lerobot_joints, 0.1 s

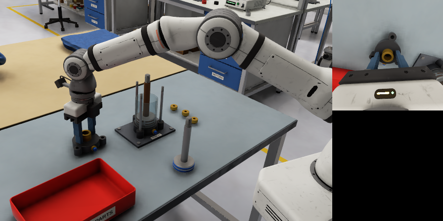R joints -52 60 56 0 64 14, 501 562 42, 0 0 -100, 61 -79 0, 46. Torso joints 480. Camera -327 716 611, 77 -39 -50, -41 -91 7
{"j1.pos": -51.9, "j2.pos": 60.2, "j3.pos": 56.2, "j4.pos": -0.2, "j5.pos": 63.7, "j6.pos": 14.1, "grip.pos": 42, "t1.pos": 480.0}

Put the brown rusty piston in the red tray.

{"j1.pos": -51.9, "j2.pos": 58.9, "j3.pos": 55.8, "j4.pos": -0.2, "j5.pos": 65.3, "j6.pos": 14.1, "grip.pos": 33, "t1.pos": 480.0}
